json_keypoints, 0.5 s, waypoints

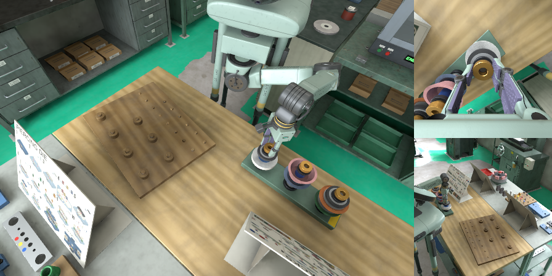R 560 221 160, 0 0 -100, -85 -52 0, 38. Base. Camera 1059 138 835, -54 -17 -82, -37 93 5
{"arm": {"points": [559.9, 220.8, 279.6, 584.9, 235.7, 159.6, 535.3, 205.5, 159.6]}, "base": [0.0, 0.0, 0.000]}

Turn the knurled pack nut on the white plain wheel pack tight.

{"arm": {"points": [560.1, 220.7, 279.6, 581.1, 209.7, 159.6, 538.9, 231.1, 159.6]}, "base": [-0.1, 0.0, 0.000]}
